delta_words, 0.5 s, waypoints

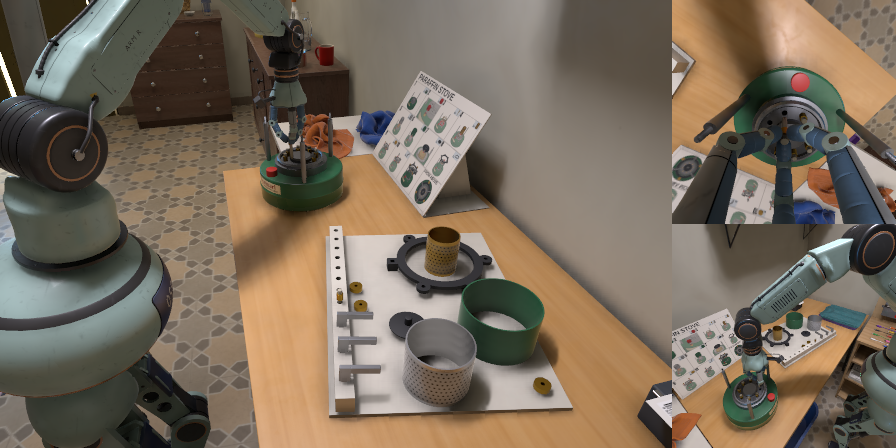R -122 463 1165, 0 100 -1, -29 1 96, 7, tips 0 -11 145, 11 6 146, -10 5 146. Base. Camera 644, 0 53 85, 100 1 0

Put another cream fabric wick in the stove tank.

R down 48 away 2 tipnear 2 close 7t500513493i482490488m518491489 B500500500
